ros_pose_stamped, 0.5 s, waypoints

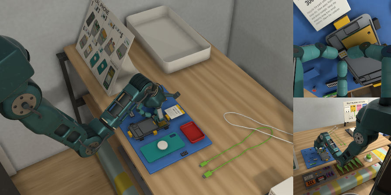R 518 -131 25, 0 0 -100, -100 5 0, 20, tips 0 -17 137, 16 9 136, -16 9 137. Base. Camera -262 -603 1041, 60 38 -70, 49 -87 -5
pose: {position: {x: 0.5178, y: -0.1310, z: 0.0245}, orientation: {x: 0.690, y: -0.724, z: 0.000, w: 0.001}}
gripper: {position: 0.0196}
thumb: {thumb_x: 0.0000, thumb_y: -0.0171, thumb_z: 0.1365}
index: {index_x: 0.0161, index_y: 0.0093, index_z: 0.1360}
middle: {middle_x: -0.0160, middle_y: 0.0092, middle_z: 0.1367}
base: {forward: 0.0000, left: 0.0000, turn_left: 0.000}

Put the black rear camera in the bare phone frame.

pose: {position: {x: 0.5176, y: -0.1310, z: 0.0445}, orientation: {x: 0.689, y: -0.724, z: 0.000, w: 0.001}}
gripper: {position: 0.0208}
thumb: {thumb_x: 0.0000, thumb_y: -0.0178, thumb_z: 0.1365}
index: {index_x: 0.0162, index_y: 0.0096, index_z: 0.1363}
middle: {middle_x: -0.0161, middle_y: 0.0096, middle_z: 0.1366}
